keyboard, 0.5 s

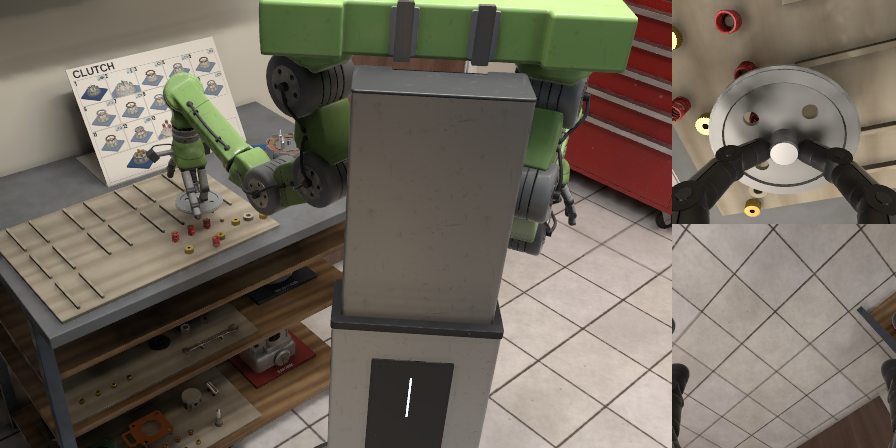R 483 890 1405, 0 100 0, -100 0 6, 126, tips 18 -74 147, 18 74 147, -18 74 147, -18 -74 147. L -301 889 1438, -1 100 -1, -46 1 89, 126, tips 18 98 131, 18 -104 128, -18 -15 145, -18 16 144. Base. Camera 976, 2 55 83, 100 -3 0

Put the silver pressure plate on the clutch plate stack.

L> d41 r12 w65 e3
